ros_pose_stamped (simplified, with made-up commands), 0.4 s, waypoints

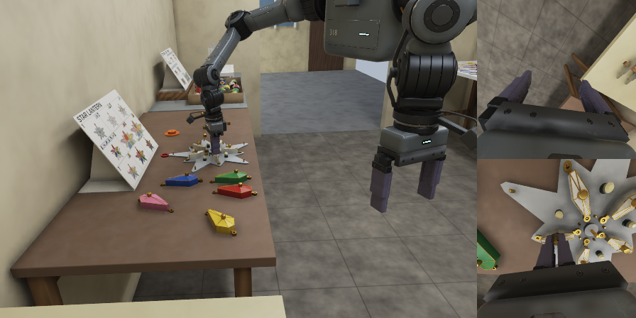R 383 -383 48, 0 0 -100, -7 -100 0, 12. L 300 450 244, 0 0 -100, 100 0 0, 94. Base. Camera 742 837 545, -32 -86 -39, -93 36 -4
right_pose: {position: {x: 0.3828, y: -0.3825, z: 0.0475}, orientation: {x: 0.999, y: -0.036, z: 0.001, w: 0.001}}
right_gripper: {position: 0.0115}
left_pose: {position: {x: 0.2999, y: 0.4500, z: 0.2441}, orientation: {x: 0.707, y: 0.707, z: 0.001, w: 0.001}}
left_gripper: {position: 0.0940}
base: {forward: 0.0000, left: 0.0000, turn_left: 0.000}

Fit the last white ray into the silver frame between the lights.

right_pose: {position: {x: 0.3828, y: -0.3831, z: 0.0468}, orientation: {x: 0.999, y: -0.036, z: 0.001, w: 0.001}}
right_gripper: {position: 0.0285}
left_pose: {position: {x: 0.2994, y: 0.4504, z: 0.2449}, orientation: {x: 0.708, y: 0.706, z: 0.002, w: 0.008}}
base: {forward: 0.0000, left: 0.0001, turn_left: 0.000}
